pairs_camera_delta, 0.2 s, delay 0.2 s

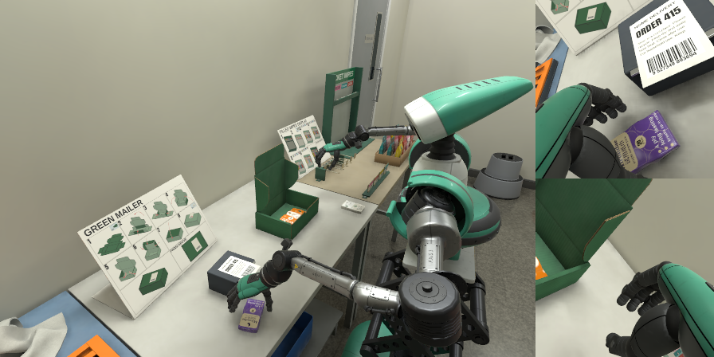R 271 -60 1447, -25 85 46, -96 -28 1, 35, tips 15 22 125, 21 71 125, 4 72 125, -12 73 121, -27 74 109. L -44 367 889, 2 90 43, 97 8 -21, 85, tips 15 3 124, 21 -97 125, 4 -97 125, -13 -97 121, -27 -96 107. Base. Camera 758, -1 -90 -43

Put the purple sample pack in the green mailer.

R: position x=+0 y=+0 z=+0 grip=-1 thumb thumb_x=+0 thumb_y=+0 thumb_z=+0 index index_x=+0 index_y=+0 index_z=+0 middle middle_x=+0 middle_y=+0 middle_z=+0 little little_x=+0 little_y=+0 little_z=+0 | L: position x=+1 y=+30 z=+11 rotation rx=+0.0 ry=-0.1 rz=+0.0 thumb thumb_x=+0 thumb_y=+0 thumb_z=+0 index index_x=+0 index_y=-1 index_z=-1 middle middle_x=+0 middle_y=+0 middle_z=+0 ring ring_x=+0 ring_y=+0 ring_z=+0 little little_x=+0 little_y=-1 little_z=-1 | base forward=+0 left=+0 turn_left=+0.0
